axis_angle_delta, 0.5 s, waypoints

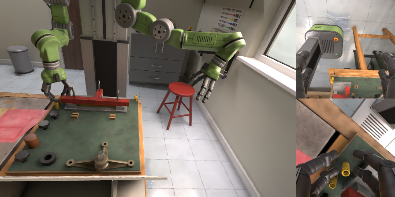R 229 -175 39, 0 0 -100, -64 77 0, 26, tips 19 -21 147, 18 21 146, -18 21 146, -18 -21 147. L 246 475 131, 2 -38 -93, 100 3 0, 126, tips 18 74 147, 18 -74 147, -18 -74 147, -18 74 147. Base. Camera 872 153 487, -82 13 -55, 7 99 12

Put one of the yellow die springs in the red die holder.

right position: 0.0 -0.1 0.0; rotation: 0.60 -0.66 0.45 0.1; gripper: 1.5; thumb: 0.0 0.7 0.0; index: 0.0 -0.5 0.0; middle: 0.0 -0.6 0.0; ring: 0.0 0.7 0.0
left position: 0.0 0.0 0.0; thumb: 0.0 0.0 0.0; index: 0.0 0.0 0.0; middle: 0.0 0.0 0.0; ring: 0.0 0.0 0.0
base: 0.0 0.0 0.0
